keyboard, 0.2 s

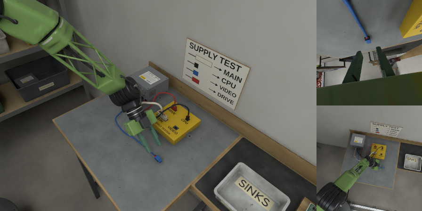R -3 674 463, 46 71 -53, 76 -1 65, 37. Base. Camera 727, 1 69 72, 100 -2 0

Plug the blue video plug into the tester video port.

> d1 f3 s1
